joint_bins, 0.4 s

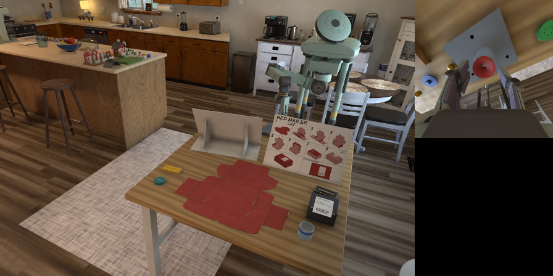R joints 87 101 -80 120 -75 93 -118, 595 -176 131, 0 0 -100, -47 -88 0, 61. Torso joints 615. Base. Camera 2434 225 927, -78 -41 -48, -47 88 2

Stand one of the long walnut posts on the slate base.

99 145 143 108 149 139 143 94 128 128 128 128
